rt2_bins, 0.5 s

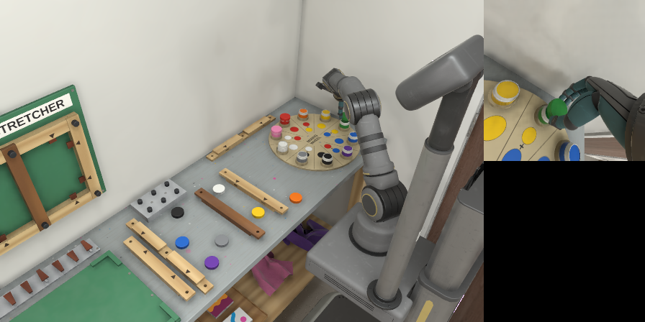R 420 -394 65, 0 1 -100, -26 -97 -1, 33, tips 13 14 105, 18 60 106, 4 60 105. Base. Camera -224 878 1019, 52 -55 -65, -74 -68 -1

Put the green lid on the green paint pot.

0 128 128 127 127 129 127 196 128 124 130 128 130 129 128 129 128 128 128 128
